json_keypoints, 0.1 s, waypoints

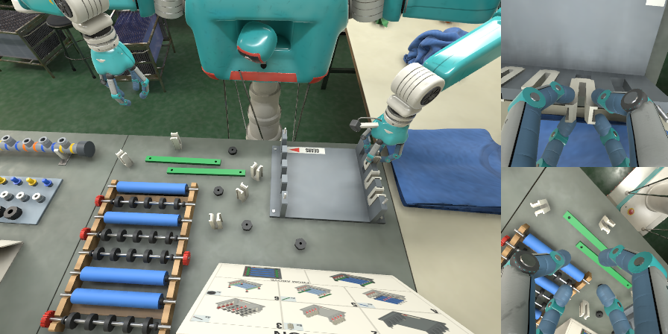R 359 -309 1016, 0 0 -100, 0 100 0, 41, tips 0 -27 123, 27 0 123, 0 27 123, -27 0 123. L 383 323 870, 3 -1 -100, -62 -78 -1, 27, tips 0 19 123, 22 0 123, 0 -21 123, -21 0 123. Base. Camera 823 50 1417, -56 -8 -83, -11 99 -3
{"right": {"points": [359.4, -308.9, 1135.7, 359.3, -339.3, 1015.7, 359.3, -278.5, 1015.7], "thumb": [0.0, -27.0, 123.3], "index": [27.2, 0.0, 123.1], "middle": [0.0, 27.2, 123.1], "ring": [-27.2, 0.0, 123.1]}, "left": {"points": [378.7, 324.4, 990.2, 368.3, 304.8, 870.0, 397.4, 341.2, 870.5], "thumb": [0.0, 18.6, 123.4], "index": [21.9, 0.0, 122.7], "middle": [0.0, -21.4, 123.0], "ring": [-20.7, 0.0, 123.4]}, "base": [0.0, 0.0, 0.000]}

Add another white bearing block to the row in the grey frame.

{"right": {"points": [359.7, -309.1, 1134.7, 359.6, -339.2, 1014.7, 359.6, -279.1, 1014.7], "thumb": [0.0, -27.1, 123.3], "index": [27.3, 0.0, 122.8], "middle": [0.0, 27.3, 122.8], "ring": [-27.3, 0.0, 122.8]}, "left": {"points": [378.3, 324.8, 969.2, 372.4, 310.7, 849.1, 392.7, 336.0, 849.5], "thumb": [0.0, 14.9, 122.0], "index": [17.0, -1.0, 121.0], "middle": [0.0, -15.3, 120.8], "ring": [-14.5, -1.0, 121.2]}, "base": [0.7, 0.0, 0.000]}
